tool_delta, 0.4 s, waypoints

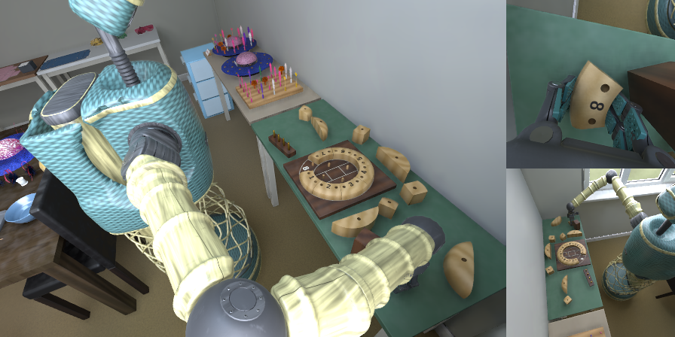R 298 784 281, 0 100 0, -24 0 97, 59. Base. Camera 803, -11 71 70, 99 15 0

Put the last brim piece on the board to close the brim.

R458501450500500512492 B500500500
